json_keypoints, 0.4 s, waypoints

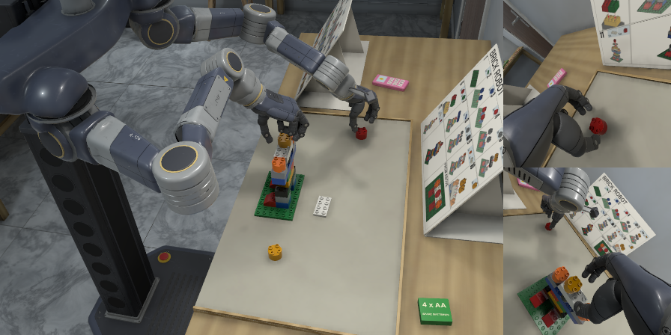R 432 33 209, 0 0 -100, 92 40 0, 43, tips 15 18 124, 24 76 125, 6 76 125, -10 42 60, -22 40 54. L 593 303 56, 0 0 -100, -56 -83 0, 44, tips 15 -17 124, 24 -76 125, 6 -76 125, -10 -40 66, -21 -39 60. Base. Camera 667 -897 976, -24 71 -67, 97 24 -9
{"right": {"points": [432.0, 33.3, 328.6, 403.0, 20.8, 208.6, 460.8, 46.0, 208.6], "thumb": [15.5, 17.9, 124.2], "index": [24.4, 76.1, 124.8], "middle": [6.1, 75.8, 125.1], "ring": [-9.7, 41.5, 60.1], "little": [-22.0, 40.2, 54.5]}, "left": {"points": [593.2, 303.5, 175.9, 574.9, 276.9, 56.0, 610.7, 329.6, 55.8], "thumb": [15.0, -17.2, 123.8], "index": [23.7, -75.8, 125.1], "middle": [6.0, -76.1, 124.9], "ring": [-9.8, -40.2, 65.8], "little": [-21.0, -38.8, 59.9]}, "base": [0.0, 0.0, 0.000]}

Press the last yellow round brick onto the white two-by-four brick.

{"right": {"points": [438.1, -64.1, 288.9, 409.6, -78.2, 168.9, 466.8, -50.7, 168.8], "thumb": [15.0, 17.5, 124.2], "index": [23.6, 75.8, 124.9], "middle": [6.1, 75.6, 125.1], "ring": [-9.7, 40.8, 64.8], "little": [-22.0, 40.2, 57.5]}, "left": {"points": [593.5, 301.7, 177.2, 575.3, 275.4, 57.2, 611.1, 328.1, 57.1], "thumb": [15.1, -16.7, 123.1], "index": [23.7, -76.6, 125.0], "middle": [5.9, -75.9, 124.6], "ring": [-9.8, -40.3, 65.8], "little": [-20.7, -39.6, 59.4]}}
